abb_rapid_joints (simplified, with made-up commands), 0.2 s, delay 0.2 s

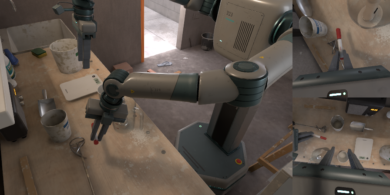R joints 110 25 -104 69 -79 83 -136, 777 -193 1173, 19 0 -98, -4 -100 0, 55. L joints 90 13 -99 59 86 -61 -62, 842 34 993, 34 -18 -92, -87 33 -38, 15. Torso joints 768. Camera 934 521 1584, -40 -64 -65, -85 53 1
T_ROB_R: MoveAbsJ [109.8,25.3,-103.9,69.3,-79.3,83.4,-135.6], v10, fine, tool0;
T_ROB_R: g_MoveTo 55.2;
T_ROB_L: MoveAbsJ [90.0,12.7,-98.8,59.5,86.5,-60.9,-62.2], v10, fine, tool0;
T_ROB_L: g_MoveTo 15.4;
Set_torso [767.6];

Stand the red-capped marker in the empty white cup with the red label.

T_ROB_R: MoveAbsJ [109.9,25.4,-103.8,67.7,-79.3,83.8,-137.2], v40, fine, tool0;
T_ROB_L: MoveAbsJ [97.0,10.2,-105.3,73.0,74.2,-60.2,-57.2], v300, fine, tool0;
T_ROB_L: g_MoveTo 0.1;
